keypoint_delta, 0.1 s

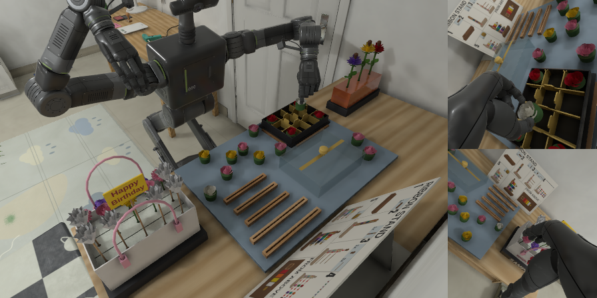R -274 369 707, 0 100 0, 70 0 -72, 96, tips 15 -12 123, 21 106 124, 4 106 125, -13 107 122, -28 104 102. L 259 591 916, 0 100 0, 13 0 99, 16, tips 15 -25 124, 15 -69 125, 7 -44 69, -10 -40 62, -21 -39 56. Base. Camera 723, -4 67 74, 100 6 0

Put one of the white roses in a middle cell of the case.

R500500500t500500500i500500500r500500500 L503502502498501486502501515t500497499i500503499m500500500r500500500l500500500 B500500500
